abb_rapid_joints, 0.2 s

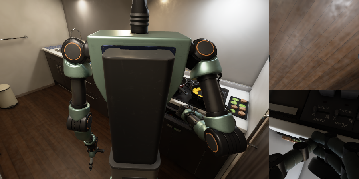R joints -47 13 120 -54 -65 -19, 242 -461 866, 37 -77 -51, 72 59 -36, 0, tips 0 -5 145, 12 4 146, -12 4 146. L joints -17 6 43 0 -20 1, 139 316 504, 10 9 -99, -99 4 -9, 126, tips 0 75 145, 12 -74 147, -12 -74 147. Torso joints 796. Base. Camera -448 1 1487, 86 2 -51, 3 -100 2
T_ROB_R: MoveAbsJ [-46.6,12.7,119.6,-54.5,-64.9,-18.7], vmax, fine, tool0;
T_ROB_R: g_MoveTo 0.0;
T_ROB_R: Set_thumb [0.0,-5.2,144.8];
T_ROB_R: Set_index [11.5,4.4,146.1];
T_ROB_R: Set_middle [-11.5,4.4,146.2];
T_ROB_L: MoveAbsJ [-17.0,5.6,42.8,-0.5,-20.3,0.6], vmax, fine, tool0;
T_ROB_L: g_MoveTo 126.1;
T_ROB_L: Set_thumb [0.0,75.1,145.5];
T_ROB_L: Set_index [11.5,-74.1,146.5];
T_ROB_L: Set_middle [-11.5,-74.1,146.5];
Set_torso [796.4];
Set_base [0.0,0.0,0.0];

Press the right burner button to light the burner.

T_ROB_R: MoveAbsJ [-48.0,16.1,112.3,-47.1,-54.1,-15.1], vmax, fine, tool0;
T_ROB_R: Set_thumb [0.0,-1.0,143.0];
T_ROB_R: Set_index [11.5,0.8,144.9];
T_ROB_R: Set_middle [-11.5,0.8,144.9];
Set_base [0.1,0.1,0.0];
